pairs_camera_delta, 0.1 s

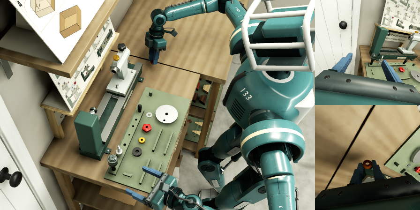R -20 -209 1713, -11 80 59, 52 56 -65, 27. L -64 248 1215, -82 -28 49, 54 -66 53, 86. Base. Camera 1324, 4 -59 -80

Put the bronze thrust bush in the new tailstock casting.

R: position x=-12 y=-5 z=-22 rotation rx=-13.5 ry=+3.6 rz=+6.4 grip=-5 | L: position x=+0 y=+0 z=+0
